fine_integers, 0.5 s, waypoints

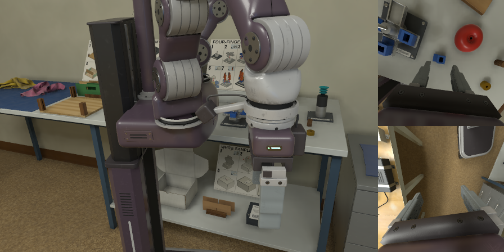R 238 -500 280, 0 0 -100, 0 100 0, 94. L 353 396 84, 0 20 -98, 100 -3 -1, 51. Base. Camera 181 -876 557, -13 91 -39, 99 12 -5
23755,-50018,27997,3,-31402,-40,9400,35339,39553,8429,-21510,-20763,-2037,5093,0,0,0

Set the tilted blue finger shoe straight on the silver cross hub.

23732,-50022,28005,1,-31407,-15,9400,35340,40851,7877,-22534,-21764,-67,5095,-41,-41,7
